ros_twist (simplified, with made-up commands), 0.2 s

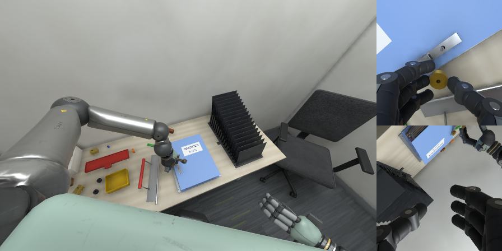R 272 -276 240, 68 69 -26, -41 65 64, 32, tips 0 -26 145, 23 23 147, 0 24 147, -23 24 146. L 403 158 100, 12 -3 -99, -98 18 -13, 22, tips 0 19 145, 23 -15 146, 0 -20 147, -23 -14 146. Base. Head 10 50. Camera 129 12 797, 63 11 -77, 17 -98 0

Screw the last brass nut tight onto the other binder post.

right_twist: {linear: {x: -0.001, y: 0.002, z: 0.001}, angular: {x: 0.00, y: 0.00, z: 0.00}}
right_gripper: {position: 0.032}
right_thumb: {thumb_x: 0.000, thumb_y: 0.000, thumb_z: 0.000}
right_index: {index_x: 0.000, index_y: 0.000, index_z: 0.000}
right_middle: {middle_x: 0.000, middle_y: 0.000, middle_z: 0.000}
right_ring: {ring_x: 0.000, ring_y: 0.000, ring_z: 0.000}
left_twist: {linear: {x: -0.005, y: -0.038, z: -0.006}, angular: {x: -0.01, y: 0.05, z: 0.00}}
left_gripper: {position: 0.006}
left_thumb: {thumb_x: 0.000, thumb_y: 0.000, thumb_z: 0.000}
left_index: {index_x: 0.000, index_y: 0.000, index_z: 0.000}
left_middle: {middle_x: 0.000, middle_y: 0.000, middle_z: 0.000}
left_ring: {ring_x: 0.000, ring_y: 0.000, ring_z: 0.000}
cmd_vel: {linear: {x: 0.000, y: 0.000}, angular: {z: 0.00}}
head: {pan: 0.00, tilt: 0.00}
